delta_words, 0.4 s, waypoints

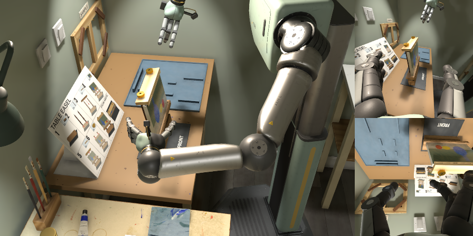R -66 818 1469, -32 95 0, -4 -1 -100, 69, tips 0 -44 145, 23 101 131, 0 43 146, -23 100 132. L -111 893 986, -5 15 99, 100 1 5, 126, tips 0 76 145, 23 -74 147, 0 -74 147, -23 -74 147. Base. Camera 1249, -2 66 75, 100 3 0

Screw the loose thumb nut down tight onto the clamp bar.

R right 1 away 2 tipaway 0 open 1t500500500i500502499m500500500r500504496 L left 1 near 1 B500500500
